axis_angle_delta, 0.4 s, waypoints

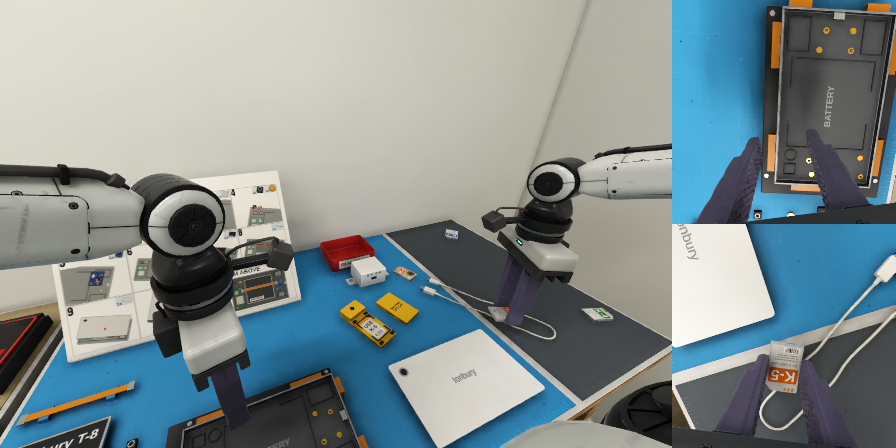R 225 -553 52, 0 0 -100, 73 -68 0, 33. L 384 -80 77, 0 0 -100, -100 10 0, 47. Base. Camera 141 -58 429, 69 -56 -45, -63 -78 0

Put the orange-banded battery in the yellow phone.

right position: 4.3 5.4 -0.1; rotation: 0.00 0.00 1.00 35.2; gripper: 2.2
left position: 0.0 0.0 0.0
base: -0.1 0.0 0.0
